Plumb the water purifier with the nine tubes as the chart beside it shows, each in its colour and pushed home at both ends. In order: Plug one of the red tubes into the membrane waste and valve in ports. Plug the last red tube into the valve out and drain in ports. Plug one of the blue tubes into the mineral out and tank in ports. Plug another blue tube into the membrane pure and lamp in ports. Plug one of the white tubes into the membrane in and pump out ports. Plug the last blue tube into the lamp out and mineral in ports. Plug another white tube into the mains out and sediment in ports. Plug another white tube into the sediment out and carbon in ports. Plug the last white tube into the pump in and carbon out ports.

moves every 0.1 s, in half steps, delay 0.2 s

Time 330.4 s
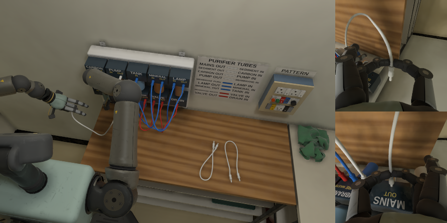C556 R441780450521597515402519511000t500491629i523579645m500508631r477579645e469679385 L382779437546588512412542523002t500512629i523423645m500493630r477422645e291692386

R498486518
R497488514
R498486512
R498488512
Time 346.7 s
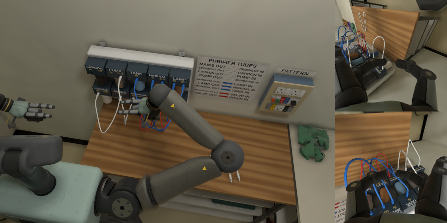C556 R480734398466592520409462515018t500482629i523600632m500517630r477602629e550680326 L363754407571570502430570512018t500519629i523397629m500483631r477397629e271712341

B500452500
B500449499
B500445499
B500440499
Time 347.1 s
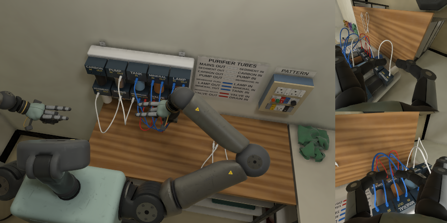C556 R500734395466592520409463515018t500482629i523600632m500517630r477602629e569680323 L382754404571570502430570512018t500519629i523397629m500483631r477397629e289712338

B500437499
B500433499
B500432499
B500429499
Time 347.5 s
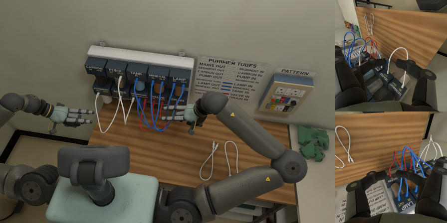C556 R527734390466592520409462516018t500482629i523600632m500517630r477602629e595680318 L410754400571570502430570512018t500519629i523397629m500483631r477397629e316712335

B500428499
B500428499
B500429499
B500429499
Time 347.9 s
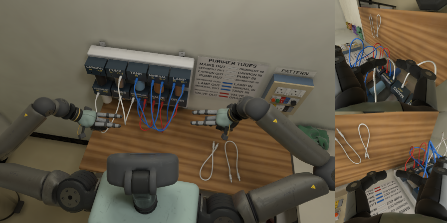C556 R558734385466592521409462516018t500482629i523600632m500517630r477602629e625680313 L441754395571570502430570512018t500519629i523397629m500483631r477397629e346712330

B500430499
B500432500
B500434499
B500437499
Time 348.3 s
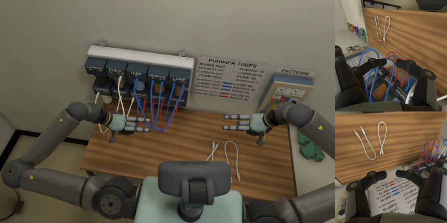C556 R590734379466592521409462516018t500482629i523600632m500517630r477602629e657680307 L473754390571570502430570512018t500519629i523397629m500483631r477397629e378712325

B500440499
B500444500
B500448499
B500452499
